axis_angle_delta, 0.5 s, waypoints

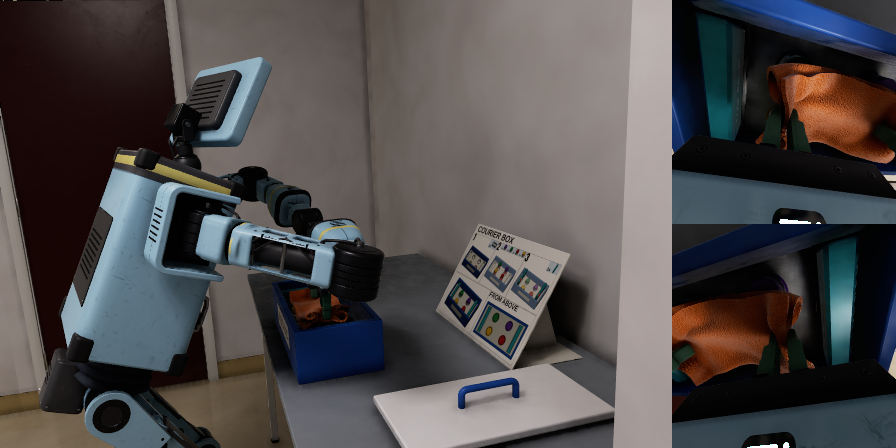R 368 -188 122, 3 13 -99, -28 -95 -13, 11. L 421 -22 121, -4 -11 -99, -29 -95 12, 9. Base. Camera -224 -1295 591, 49 85 -19, 86 -51 -6

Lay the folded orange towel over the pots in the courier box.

right position: -0.4 -1.3 -0.8; rotation: -0.49 0.51 -0.70 0.1; gripper: 4.9
left position: 0.4 1.3 -0.8; rotation: -0.82 -0.56 0.09 0.4; gripper: 4.9
